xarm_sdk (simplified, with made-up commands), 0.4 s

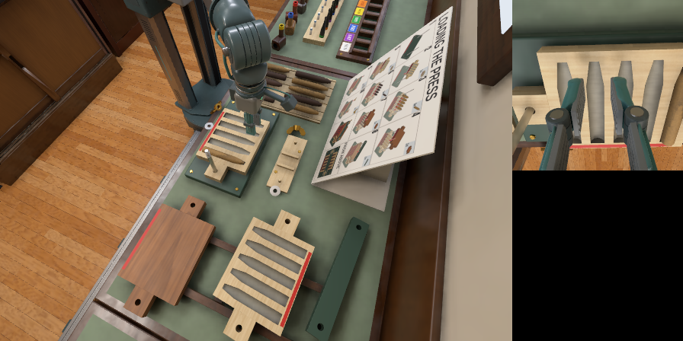R 666 -399 86, 0 0 -100, 24 -97 0, 23. Base. Camera 918 -696 580, -30 34 -89, 81 59 -4
arm.set_servo_cartesian([666.2, -399.4, 85.7, 179.9, 0.2, 13.9])
arm.set_gripper_position(207)
base.move(0.0, 0.0, 0.0)

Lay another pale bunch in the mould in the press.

arm.set_servo_cartesian([699.4, -267.9, 63.8, 179.9, 0.4, 14.5])
base.move(0.1, -0.2, 0.0)
